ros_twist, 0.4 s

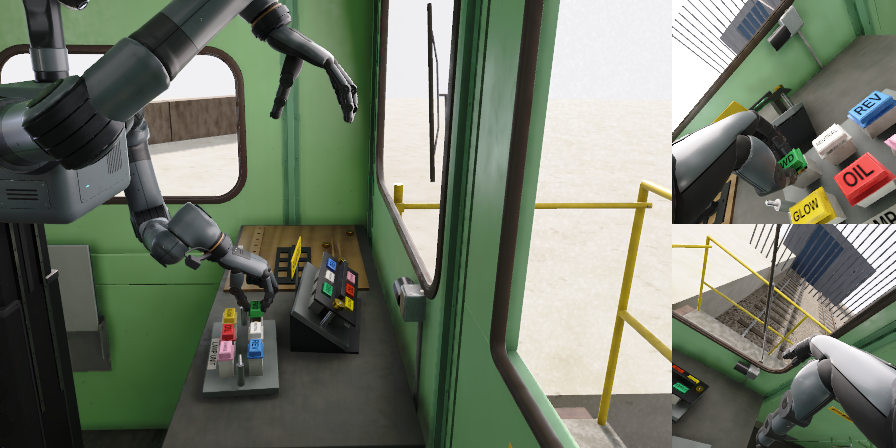R 562 -152 519, 0 0 -100, 100 0 0, 96, tips 17 -13 122, 29 106 123, 6 107 125, -18 107 121. L 423 6 90, 7 11 -99, -98 -18 -9, 17, tips 17 -30 123, 25 -63 125, 6 -63 124, -13 -42 57. Base. Camera 655 -1095 639, -5 95 -31, 100 6 1

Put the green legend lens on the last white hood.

right_twist: {linear: {x: 0.000, y: 0.000, z: 0.000}, angular: {x: 0.00, y: 0.00, z: 0.00}}
right_gripper: {position: 0.096}
right_thumb: {thumb_x: 0.000, thumb_y: 0.000, thumb_z: 0.000}
right_index: {index_x: 0.000, index_y: 0.000, index_z: 0.000}
right_middle: {middle_x: 0.000, middle_y: 0.000, middle_z: 0.000}
right_ring: {ring_x: 0.000, ring_y: 0.000, ring_z: 0.000}
left_twist: {linear: {x: 0.000, y: 0.000, z: -0.020}, angular: {x: 0.00, y: 0.01, z: 0.00}}
left_gripper: {position: 0.002}
left_thumb: {thumb_x: 0.000, thumb_y: 0.000, thumb_z: 0.000}
left_index: {index_x: 0.000, index_y: 0.000, index_z: 0.000}
left_middle: {middle_x: 0.000, middle_y: 0.000, middle_z: 0.000}
left_ring: {ring_x: 0.000, ring_y: 0.000, ring_z: 0.000}
cmd_vel: {linear: {x: 0.000, y: 0.000}, angular: {z: 0.000}}
